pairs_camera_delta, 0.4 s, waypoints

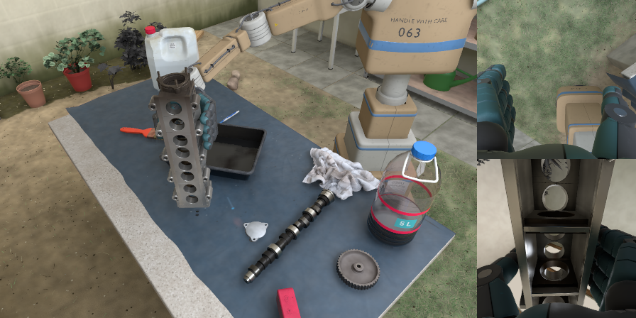R -147 -76 918, 2 67 -74, 100 -4 0, 95, tips 0 -61 180, 43 60 184, 14 60 184, -14 60 184, -43 60 184. L 867 169 968, 4 73 68, -100 -1 7, 156, tips 0 97 180, 43 -93 183, 14 -93 183, -14 -93 183, -43 -93 183. Camera 1613, -4 -74 -68

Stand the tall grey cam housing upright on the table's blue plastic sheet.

R: position x=+11 y=+71 z=-34 rotation rx=+0.3 ry=+8.7 rz=+8.3 grip=-15 thumb thumb_x=+0 thumb_y=+24 thumb_z=-1 index index_x=+0 index_y=-14 index_z=+0 middle middle_x=+0 middle_y=-13 middle_z=+0 ring ring_x=+0 ring_y=-14 ring_z=+0 little little_x=+0 little_y=-14 little_z=+0 | L: position x=+0 y=+0 z=+0 rotation rx=+0.0 ry=+0.0 rz=+0.0
